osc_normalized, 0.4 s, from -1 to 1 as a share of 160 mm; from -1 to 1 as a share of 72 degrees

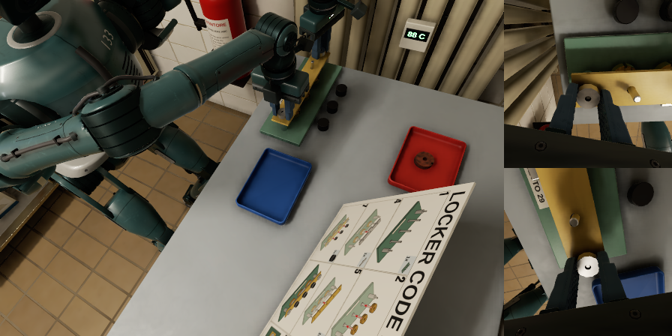R 426 172 77, 0 0 -100, 100 -6 0, 23. L 434 392 77, -1 0 -100, -31 -95 0, 25. Base. Camera 650 -254 655, -33 39 -86, 89 44 -14

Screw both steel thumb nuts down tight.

[-0.002, -0.003, -0.006, 0.000, 0.000, 0.285, 0.35, -0.001, -0.002, -0.002, 0.001, 0.002, 0.328, 0.34, 0.000, 0.000, 0.000]
